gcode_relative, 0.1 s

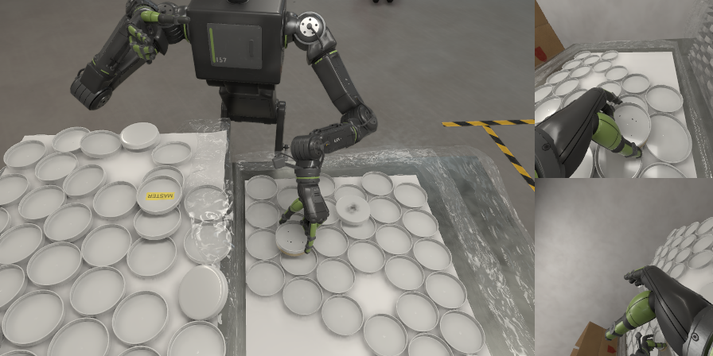R 411 -85 480, 44 89 15, 90 -44 -3, 96, tips 15 -12 123, 21 106 124, 4 106 125, -13 107 122, -28 104 102. L 612 230 58, 31 -35 -89, -75 -66 -1, 64, tips 15 7 124, 15 -99 125, 6 -45 62, -10 -42 56, -22 -42 51. Camera 1166 217 880, -67 -7 -74, -11 99 1

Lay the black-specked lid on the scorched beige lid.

T2 G91 G1 X0.0 Y0.0 Z0.0 A0.0 B0.0 C0.0 S48.4
T2 M100 (thumb) -0.1 4.9 -0.7
T2 M100 (index) 0.2 -5.1 -0.5
